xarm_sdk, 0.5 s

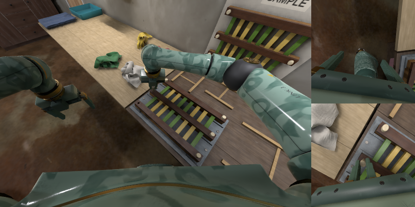R 539 -2 86, 18 0 -98, -2 -100 0, 16. L 376 323 128, 0 0 -100, 39 -92 0, 110. Base. Camera 153 -2 518, 54 -2 -84, -3 -100 0
right.set_servo_cartesian([539.3, -1.9, 86.1, 180.0, -10.4, -1.2])
right.set_gripper_position(127)
left.set_servo_cartesian([376.1, 323.5, 127.8, -179.9, -0.1, 23.0])
left.set_gripper_position(850)
base.move(0.0, 0.0, 0.0)

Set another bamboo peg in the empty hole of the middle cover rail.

right.set_servo_cartesian([538.3, -2.2, 74.4, 180.0, -10.4, -1.2])
right.set_gripper_position(0)
left.set_servo_cartesian([376.1, 323.4, 127.8, -179.9, -0.1, 23.0])
